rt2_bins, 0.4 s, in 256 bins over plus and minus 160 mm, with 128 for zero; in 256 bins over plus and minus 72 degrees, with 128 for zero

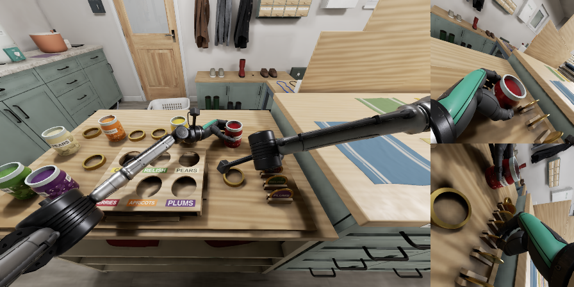R 481 -178 66, 1 -50 -86, 100 0 1, 1, tips 15 37 124, 24 52 126, 6 53 124, -9 41 65, -21 39 58. L 654 -70 66, -11 -93 -36, -99 12 0, 69, tips 15 -5 124, 21 -90 125, 4 -89 125, -12 -87 122, -27 -87 109. Base. Head 0 30. Camera 180 0 433, 75 0 -67, 0 -100 0

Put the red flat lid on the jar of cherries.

0 128 131 133 128 128 128 254 128 129 128 128 128 128 128 128 128 127 128 126 128 128 126 128 128 133 128 128 128 122 130 98 120 127 144 126 129 138 127 128 131 128 128 130 128 128 128 128 128 128
